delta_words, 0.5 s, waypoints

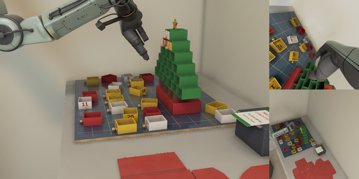R 27 188 985, 49 87 9, -18 1 98, 30, tips 20 22 149, 20 90 150, 8 52 90, -13 48 80. Base. Camera 363, 0 31 95, 100 1 0

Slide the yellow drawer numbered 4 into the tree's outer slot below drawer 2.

R left 44 down 110 away 148 cw 2 close 1t500500500i500499500m500500500r500500500 B500500500
